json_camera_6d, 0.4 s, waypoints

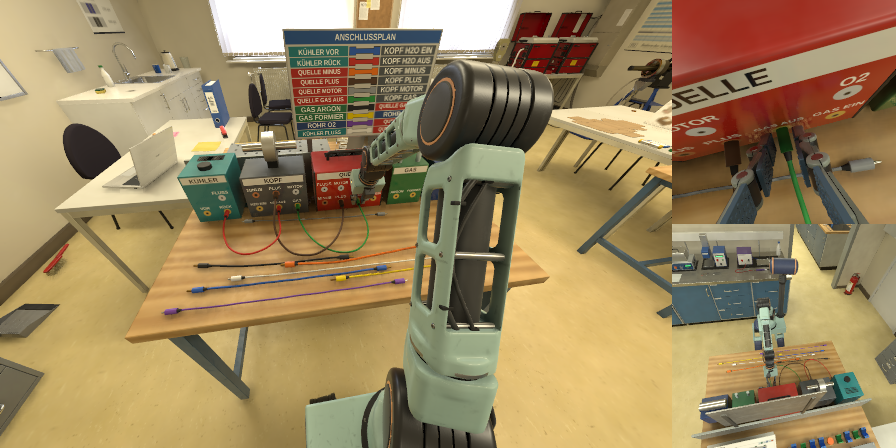R 86 -93 846, -7 27 96, 99 -10 10, 24. Base. Head -9 41. Camera 547, 0 -75 -66
{"arm": {"position": [0.086, -0.093, 0.846], "rotation": [-0.128, -0.957, 0.262, 0.989, -0.105, 0.103], "gripper": 0.024}, "base": [0.000, 0.000, 0.000], "head": [-0.151, 0.720]}

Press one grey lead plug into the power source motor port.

{"arm": {"position": [0.093, -0.104, 0.810], "rotation": [-0.029, -0.963, 0.267, 0.999, -0.024, 0.025], "gripper": 0.024}, "base": [0.000, 0.000, 0.000], "head": [-0.148, 0.720]}
